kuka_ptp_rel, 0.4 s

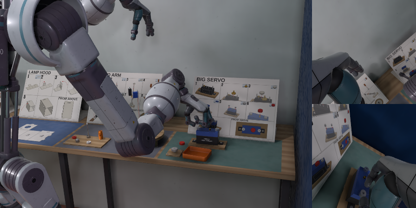R joints 32 14 -11 91 -21 -111 84, 666 -357 86, -1 1 -100, 5 -100 -1, 15, tips 24 33 134, 26 82 135, 9 54 93. L joints 85 15 -58 109 43 -113 69, 637 -94 512, 0 0 -100, -100 0 0, 119, tips 21 14 152, 30 -130 154, 6 -130 154. Torso joints 553. Base. Camera -727 -1016 704, 80 51 -31, 52 -85 -5

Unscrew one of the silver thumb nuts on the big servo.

R: PTP_REL {A1 -0.13, A2 -0.17, A3 0.17, A4 -0.74, A5 0.00, A6 0.79, A7 0.48}
R: GRIP(14.5)
L: PTP_REL {A1 -0.02, A2 0.01, A3 -0.01, A4 -0.10, A5 -0.01, A6 0.08, A7 -0.06}
